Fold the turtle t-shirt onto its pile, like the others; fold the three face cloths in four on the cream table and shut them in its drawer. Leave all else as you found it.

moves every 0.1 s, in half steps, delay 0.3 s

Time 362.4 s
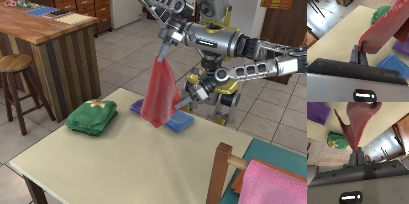C534 R507615492458586472533486407003e495570570 L525652465421557479501535594004e639603473

R518504505501520484500 L537478485497492482500
R518506507501520484500 L539478491499496480500
R520510507501520482500 L538480497501500480500
R522512508501522482500 L540482499504502478500
R522512508501522482500 L540480501504502478500
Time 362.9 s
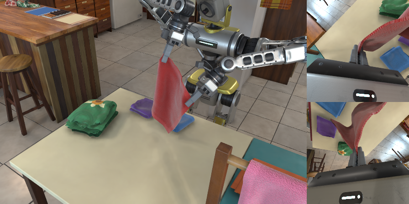C534 R512616494468593481512484402003e497571568 L535646461433569472501538593004e643595478

R520512507501520484500 L540480503504502478500
R520512507501520484500e500500498 L540480501504502478500e505480512
R520512507503522482500 L540480501504502476500
R520510507503522482500 L540480503504504478500
R518512505501518484500 L536484507505510480500
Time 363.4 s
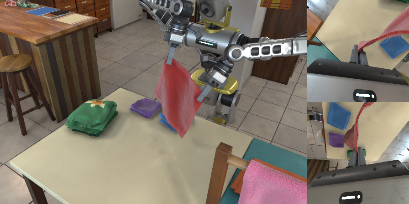C534 R518620496480597487490485402003e496572567 L547640461448582476510534594004e647591481

R516512505501516488500 L533486510507514482500
R514510505501514488500 L533486514509514485500
R514510505501514488500 L533486514509516485500
R514510505501516488500 L533486514509516483500
R514510505501516488500 L533486514509516483500
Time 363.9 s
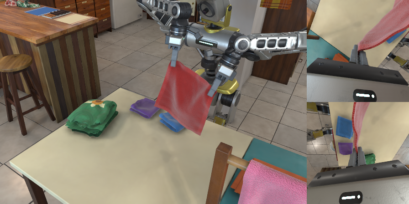C534 R522623497492599491472489405003e494574566 L557636464462591485524525594004e649589483

R514510505501514488500 L533484514509516485500
R514510505501514488500 L535484514509516485500
R514510505501516488500 L535486512509516485500
R514510505503516488500 L533486512509516485500
R514510505503514488500 L533484514509516483500
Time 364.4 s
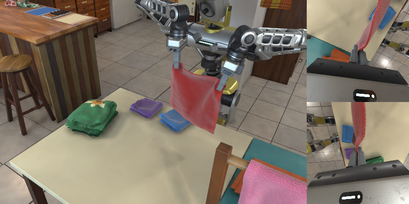C534 R526625498502600492457494410003e492575567 L567632468475597498542513590003e650589483

R514510505501512488500 L531486512509514485500e496488506
R508506503501508492500 L520492507505508490500
hold
hold
L500500500
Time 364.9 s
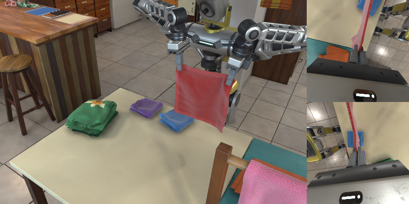C534 R530628500511599493447500415003e490577567 L575628471488599508554500584003e650587484

hold
hold
hold
hold
hold
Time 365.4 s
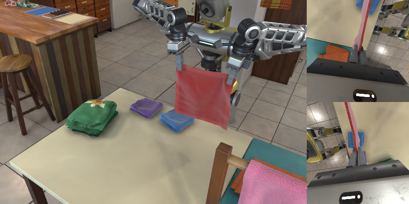C534 R530628500512599493447500415003e490577567 L575628471488599508554500584003e650587484

hold
hold
hold
hold
hold
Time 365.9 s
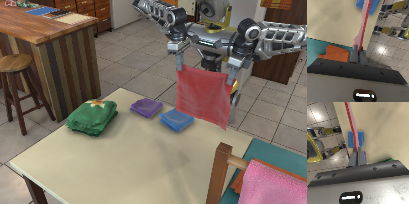C534 R530628500512599493447500415003e490577567 L575628471488599507554500584003e650587484

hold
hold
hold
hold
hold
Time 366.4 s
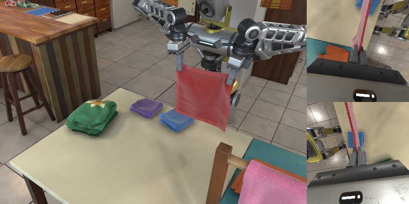C534 R530628500512599493447500415003e490577567 L575628471488599507554500584003e650587484

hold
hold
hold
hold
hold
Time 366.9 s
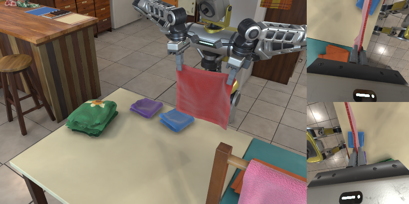C534 R530628500512599493447500415003e490577567 L575628471488599507554500584003e650587484

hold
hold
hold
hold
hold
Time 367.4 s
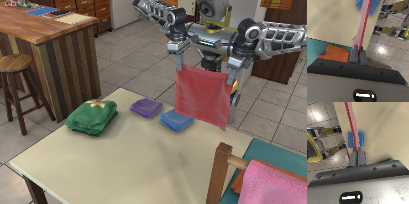C534 R530628500512599493447500415003e490577567 L575628471488599507554500584003e650587484

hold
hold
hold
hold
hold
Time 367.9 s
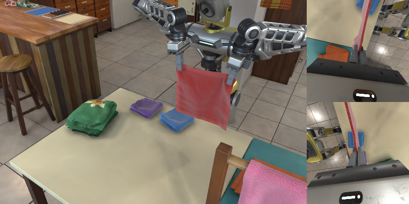C534 R530628500512599493447500415003e490577567 L575628471488599507554500584003e650587484

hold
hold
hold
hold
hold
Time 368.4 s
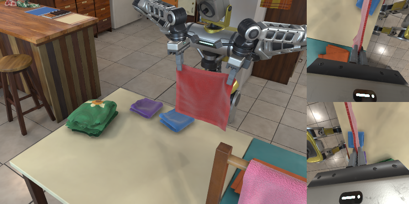C534 R530628500512599493447500415003e490577567 L575628471488599507554500584003e650587484

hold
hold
R523506510504502498500 L524506508504500498500
R547512517508502495500e517494491 L547512515508500495500
R559514518510500495500 L559514518510500495500
R557514518510500495500 L557514520510502495500
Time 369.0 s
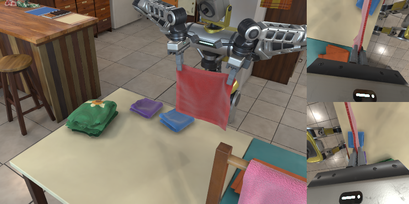C534 R530628500512599493446500416003e490577567 L575628471489599508554500584003e651588484

R555516520511500493500 L553514520511502493500
R553514520509502493500 L553514520511500493500
R555514518508502495500 L555514518511500493500
R555514520510500495500 L555514520509500493500
R547518521511500493500 L546518523509500493500
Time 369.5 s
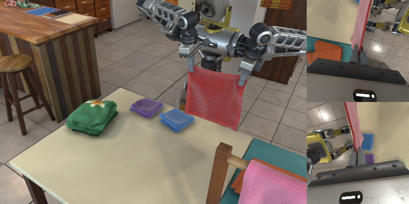C534 R546632505517598502446511416003e495576563 L591632476494598517554489583003e662596487

R538520525511500493500 L538520525511500493500
R534522526511500493500 L534522526511500493500
R534524528510500495500e507504490 L534522526511500493500
R536522527510500495500e509504491 L536522527511500493500
R534522526510500495500e509508489 L536522527510500495500
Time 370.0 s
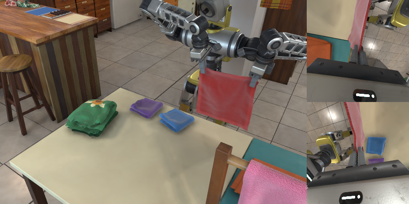C534 R559637511523597511447521418003e498579558 L604637482500597526553478582003e670605489

R534522526511500493500e507510488 L534522526508500495500
R532522526511500493500 L532522526509500493500
R523524520 L523522518
R509524511 L509524511
R504524506 L504524506
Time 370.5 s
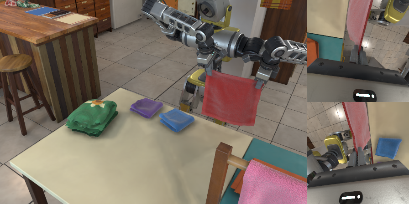C534 R568643518528594520448532421003e501580555 L613643490506594534551468580003e676615493

R504524506 L504526506
R504526506 L504526506
R504526506 L504524506
R504526506 L504524506
R502524502 L502524502
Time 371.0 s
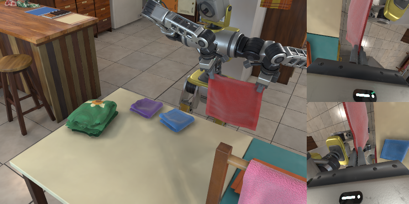C534 R571650521529593521449534421003e501583554 L616650492507593536551466579003e678620495

R491516485496500502500 L491518485498500502500
R478510466492500505500 L480510467494500506500
R473506458492500505500 L473506458492500505500
R473506458492500505500 L473506458490500505500
R473506458492500505500 L473506458492500505500
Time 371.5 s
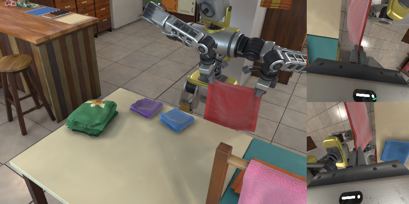C534 R570656520528594519448531420003e501584552 L615656491506594534551468580003e678620495

R473506458492500505500 L475506458491500507500
R473508458490500505500 L475506458489500507500
R475506458490500505500e506500496 L473506458490500505500
R475506458492500505500e508498497 L473506458492500505500
R473506458490500505500 L473508458491500507500
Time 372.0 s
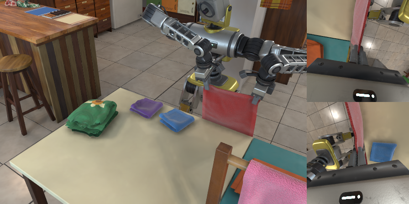C534 R563658508523597512447522418003e501586551 L608658479500596526553477582003e674615490

R473506458489500507500 L473508458489500507500
R473508458491500507500 L475508458490500505500
R478518464494500504500 L478516464494500504500
R482526471496500502500 L482524473498500504500
R484528475496500502500 L484528475
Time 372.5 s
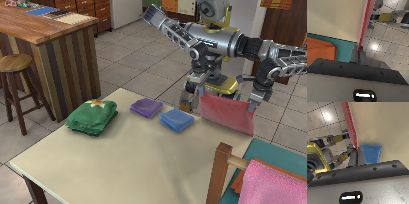C534 R555660496518598503446512417003e503587549 L600660468495598518554487583003e668610486

R486530475 L486530475496500502500
R484530475498500502500 L486530475e485510487
R484530475498500502500 L484530475498500502500
R484530475496500502500 L484530475498500502500
R484530475 L484528475
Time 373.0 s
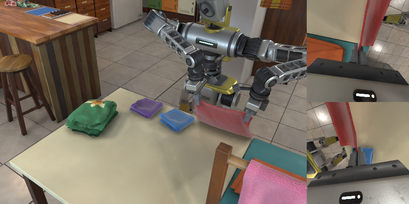C534 R550667488516599500446509416003e503594546 L595667460493599515554491584003e663610483

R484528475498500502500 L484528475498500502500
R484528475 L484530475496500502500
R484530475496500502500 L484530475
R486528477 L486526477498500502500
R491516485 L491516485
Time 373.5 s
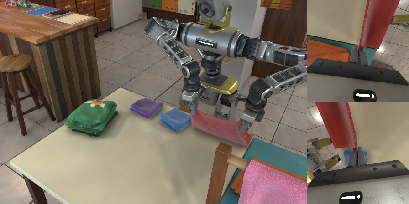C534 R546675481515599498446507416003e504601542 L591675453492599514554493584003e657611479

hold
hold
hold
R492504493500502500500 L493502491
R487506489502504500500 L483506483500502500500
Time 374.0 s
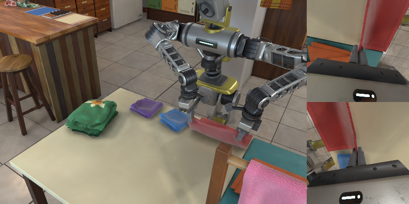C534 R543680478514599497446505416003e505604541 L588680449492599513554494584003e654612477

R485508487502504498500 L479508481502504500500
R485508487502504498500 L481506481502506498500
R485506489502506498500 L481506481
R487506489 L479506481500504500500
R485502487500504500500 L479502481500504500500
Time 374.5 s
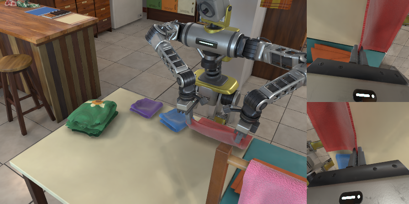C534 R540681475515599498444507417003e505607540 L585681445492599514556493583003e648611474

R485500487498506502500 L479500483500504500500
R485498487498506502500 L479498481498504502500
R485498487 L481498481498506502500
R485500487498504502500 L481500481e472496494
R485498489498506502500 L481500483498504500500e472496494
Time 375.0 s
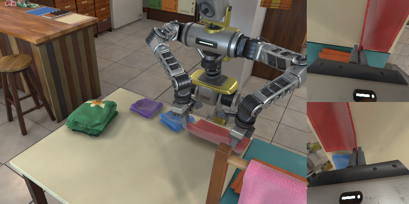C534 R536682472515599497440507420003e505610539 L579682440493599514559493580003e640612472

R490498493 L487498489e484498497
R496500498 Le496498500
L500498500500500502500
hold
hold
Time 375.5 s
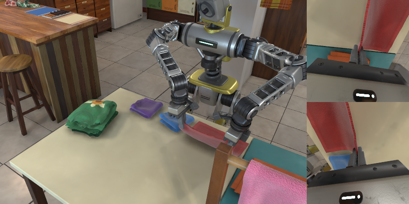C534 R533682469515599496437506422003e506611539 L575682436493599513562494578003e635611471

hold
R508498507498500502500 L510500507
R515498515 L517500513498502502500
R519498519496502504500 L519498515496502504500
R519498519496502504500 L517498515496502504500
